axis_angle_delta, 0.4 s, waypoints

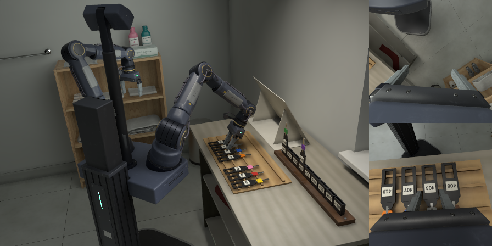R 429 -281 27, -35 36 -87, 71 70 0, 45. L 357 266 272, 0 0 -100, 0 100 0, 110. Base. Camera -1050 -1055 955, 74 52 -43, 54 -84 -8

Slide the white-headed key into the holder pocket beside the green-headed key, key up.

right position: 0.1 0.0 0.1; rotation: 0.25 -0.97 -0.02 0.5; gripper: 0.5
left position: 0.0 0.0 0.0; rotation: 0.15 -0.99 -0.04 0.1
base: 0.0 0.0 0.0
